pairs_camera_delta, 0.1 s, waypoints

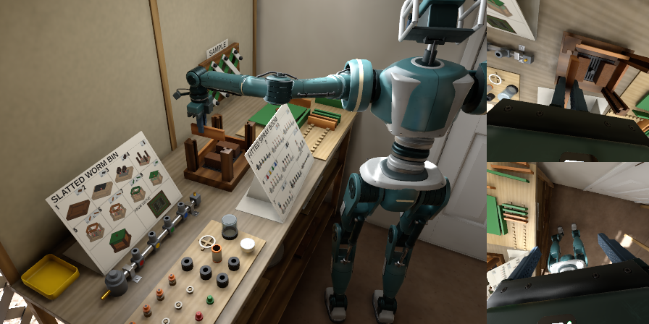R 735 -522 1541, 1 80 59, 100 4 -7, 110. L -155 -127 1419, 2 80 59, 42 -55 73, 11. Base. Camera 1835, -1 -80 -59

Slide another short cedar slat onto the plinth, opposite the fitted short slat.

R: position x=+0 y=+0 z=+0 | L: position x=-1 y=+9 z=+1 rotation rx=-0.1 ry=-0.1 rz=+0.0 grip=-11 | base forward=+0 left=+0 turn_left=+0.0
